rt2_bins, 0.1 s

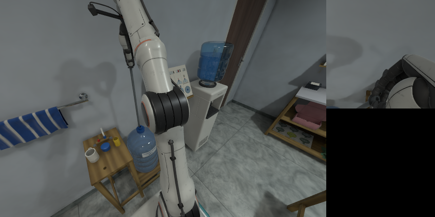R 618 -131 544, 0 0 -100, 93 -37 0, 5, tips 22 52 177, 34 82 178, 9 76 178, -15 61 79, -31 59 72. Base. Camera 11 103 698, 64 -48 -60, -60 -80 0

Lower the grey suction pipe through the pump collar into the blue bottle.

0 128 129 128 128 128 128 255 128 128 128 128 128 128 128 128 128 128 128 128 128 128 128 128 128 128
